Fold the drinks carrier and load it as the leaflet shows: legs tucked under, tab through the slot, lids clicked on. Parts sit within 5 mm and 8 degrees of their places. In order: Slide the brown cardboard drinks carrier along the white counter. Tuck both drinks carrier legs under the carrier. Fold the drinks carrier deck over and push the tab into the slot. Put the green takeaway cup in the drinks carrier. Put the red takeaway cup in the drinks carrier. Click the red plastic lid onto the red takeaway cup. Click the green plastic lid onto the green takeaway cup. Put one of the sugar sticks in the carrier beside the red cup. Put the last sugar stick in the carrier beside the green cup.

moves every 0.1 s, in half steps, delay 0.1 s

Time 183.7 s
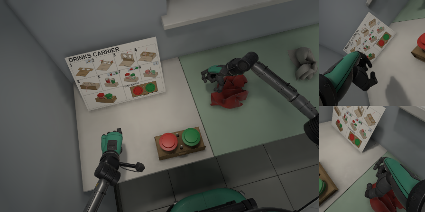C564 R544714375483593466441518579031t516515607i516578608m506543574r490540566l479539560e624672310 L444713313483596524498524403006t518468606i518438608m506456574r490459566l478461559e434647199

hold
hold
hold
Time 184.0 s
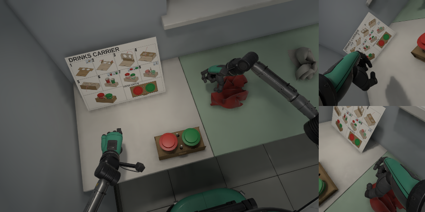C564 R544714375483593466441518579031t516515607i516578608m506543574r490540566l479539560e624672310 L444713313483596524498524403006t518468606i518438608m506456574r490459566l478461559e434647199

done
